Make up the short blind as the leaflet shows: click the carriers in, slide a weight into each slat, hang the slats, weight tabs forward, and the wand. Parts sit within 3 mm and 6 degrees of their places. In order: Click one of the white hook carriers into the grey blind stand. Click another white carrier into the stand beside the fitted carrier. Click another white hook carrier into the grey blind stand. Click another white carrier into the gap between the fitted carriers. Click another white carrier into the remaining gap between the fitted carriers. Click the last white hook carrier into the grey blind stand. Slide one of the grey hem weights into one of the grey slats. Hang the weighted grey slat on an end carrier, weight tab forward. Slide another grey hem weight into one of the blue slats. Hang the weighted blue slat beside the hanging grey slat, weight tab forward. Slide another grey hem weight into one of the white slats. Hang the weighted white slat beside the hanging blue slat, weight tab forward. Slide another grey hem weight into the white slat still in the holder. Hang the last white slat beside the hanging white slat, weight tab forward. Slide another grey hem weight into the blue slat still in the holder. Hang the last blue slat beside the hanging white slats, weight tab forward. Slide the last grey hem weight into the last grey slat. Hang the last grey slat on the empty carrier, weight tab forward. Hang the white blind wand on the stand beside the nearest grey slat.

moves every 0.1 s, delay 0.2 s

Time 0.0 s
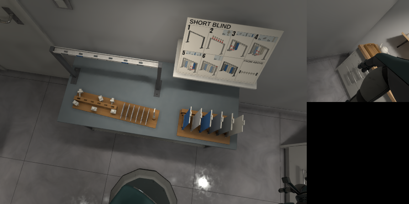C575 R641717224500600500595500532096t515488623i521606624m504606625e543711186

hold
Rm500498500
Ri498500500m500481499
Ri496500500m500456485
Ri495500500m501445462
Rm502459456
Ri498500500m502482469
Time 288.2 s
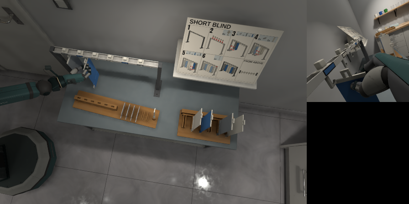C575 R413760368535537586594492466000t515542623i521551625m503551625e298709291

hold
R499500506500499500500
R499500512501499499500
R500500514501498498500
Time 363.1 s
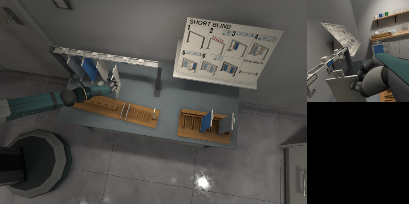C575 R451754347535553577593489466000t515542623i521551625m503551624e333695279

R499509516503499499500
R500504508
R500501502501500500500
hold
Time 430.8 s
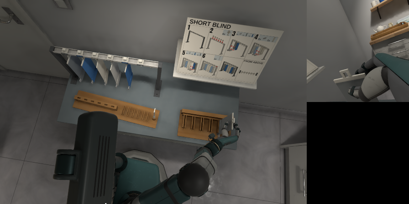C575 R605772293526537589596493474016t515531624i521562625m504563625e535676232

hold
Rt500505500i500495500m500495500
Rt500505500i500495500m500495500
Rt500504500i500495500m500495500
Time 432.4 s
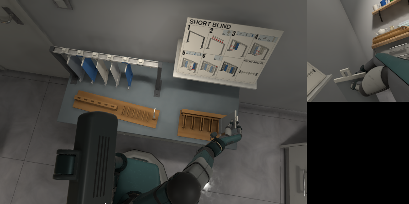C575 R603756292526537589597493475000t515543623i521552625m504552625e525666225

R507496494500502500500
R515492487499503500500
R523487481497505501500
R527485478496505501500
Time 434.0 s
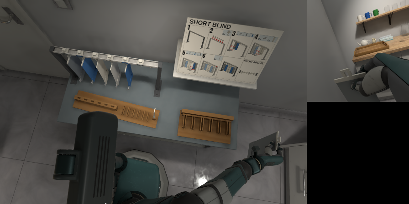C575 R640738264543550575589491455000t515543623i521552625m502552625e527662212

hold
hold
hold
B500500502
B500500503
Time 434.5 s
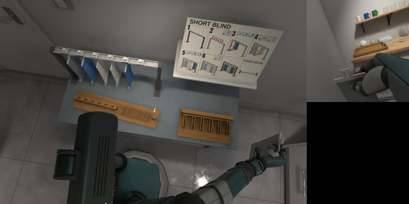C575 R641738264543550575589491454000t515543623i521552625m502552625e527662212

Ri497470482 B500500503
B498500502
B492500501
R499499500 B485500500
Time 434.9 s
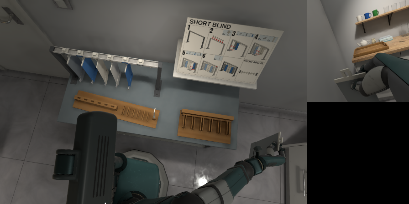C575 R640738265543550575589491455000t515543623i521552625m502552625e527662212

B479500500
B473500500
B466500500
B460500499
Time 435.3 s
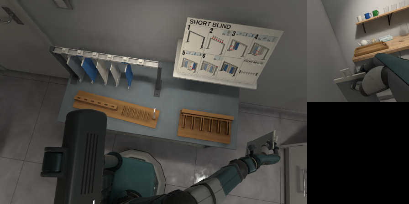C575 R632738267543550576589491455000t515543623i521551625m502552625e518662214

B455500500
B451500500
B446500500
B441500500
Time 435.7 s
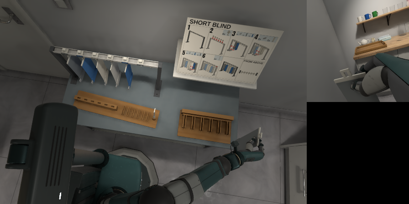C575 R613738271543550576589491455000t515543623i521551625m502552625e500662218

B437500500
B434500500
B431500500
B429500500
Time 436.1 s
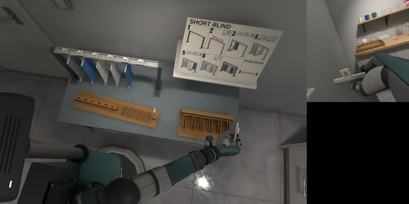C575 R587738276543550576589491455000t515543623i521551625m502552625e474662223

B427500501
B426500501
B426500500
B426500500
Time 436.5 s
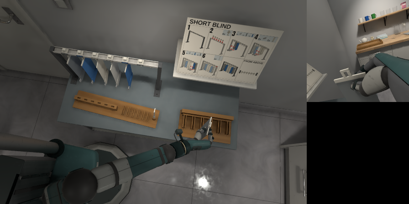C575 R560738282543550576589491455000t515543623i521551625m502552625e451662228

B426500500
B428500500
B430500500
B433500500
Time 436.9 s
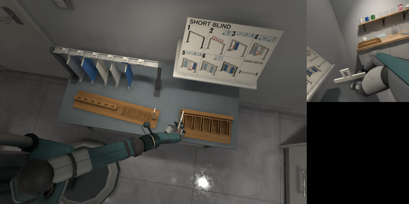C575 R525737289543550576589491455000t515543623i521551625m502552625e412662236

B436500500
B439500500
B443500501
Rt506539475i497470481m503484491 B448500501
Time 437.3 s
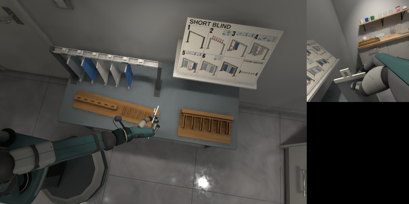C575 R501738294543550576589491455000t515543623i521551625m502552625e391662240

B453500500
B459500500
B465500500
Rm501485491 B470500500
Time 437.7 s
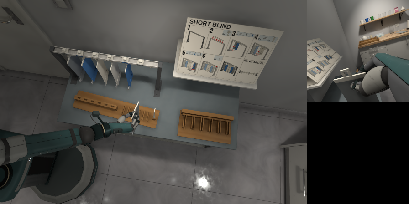C575 R478737299543549576589491455000t515543623i521551625m504552625e365662246

R500500500 B476500500
B482500500
Rt505539475m500486492 B489500500
hold
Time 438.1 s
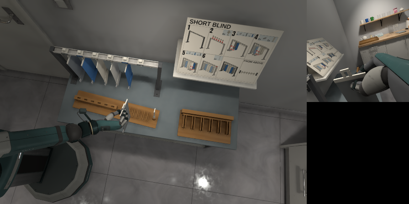C575 R468737301543550576589491455000t515543623i521551625m505552625e356662247

hold
Rm502485491
hold
hold
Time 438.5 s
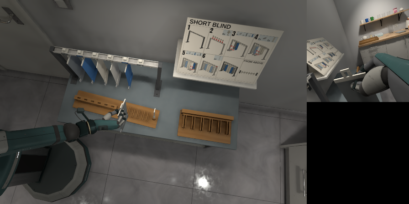C575 R466738301543550576589491455000t515543623i521551625m503552625e353662248

R505504510500499500500
R511508520500497500500
R516512530500496500500
R518514535501496500500
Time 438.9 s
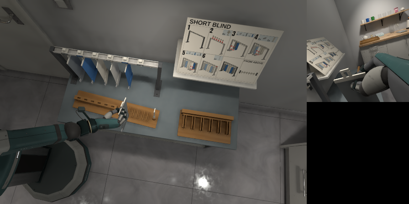C575 R468739305541550576590491457000t515543623i521551625m504552625e356664250

R519516536501496499500
R520517535501496498500
R520517535502497498500
R520517535502497498500
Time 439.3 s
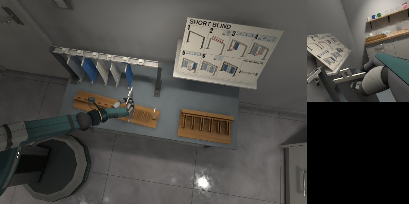C575 R476746321537548579592491462000t515543623i521551625m504552625e365675258

R520518536502497498500
R519518535502497498500
R518518536502497498500
R517517536502497498500
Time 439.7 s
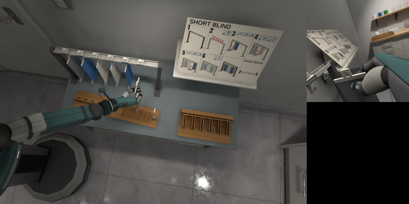C575 R484753337534546582594489467000t515543623i521551625m504552625e373689266

R514515535503497499500
R511511532504498500500
R506506525505499501500
R502502517505500502500
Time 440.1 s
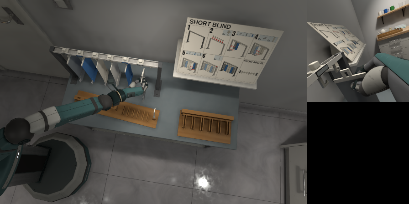C575 R490760352531542585595490470000t515543623i521551625m504552625e378705273

R500499508504500501500
hold
R500499499500500500500
hold
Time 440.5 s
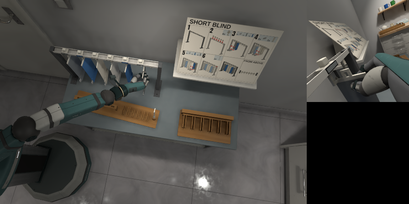C575 R490760357530538587595493470000t515543623i521551625m504552625e378710275

hold
R500500505501500500500
R500500511502499500500
R500501514502499500500
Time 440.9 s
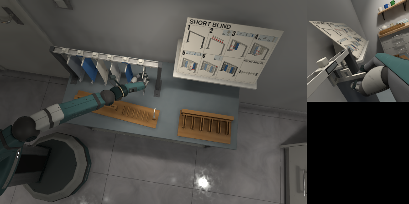C575 R490760357530538587595493470000t515543623i521551625m504552625e378710275

R500500512502499499500
R498500507
R495500503501500500500
R494499501501500500500
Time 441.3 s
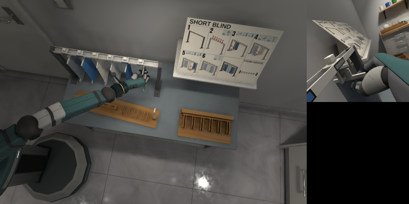C575 R490760363529536589596493472000t515543623i521551625m504552625e378715277

R494499501
R495501501
R496502501500500500500
R497503500
